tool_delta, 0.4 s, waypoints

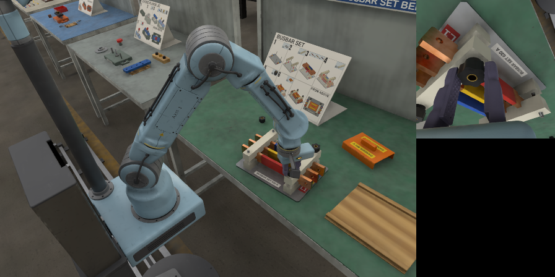R 168 718 671, 0 100 0, -98 0 -22, 29. Camera 824, -8 63 77, 99 12 0

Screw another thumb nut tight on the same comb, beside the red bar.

R489494501500501609471
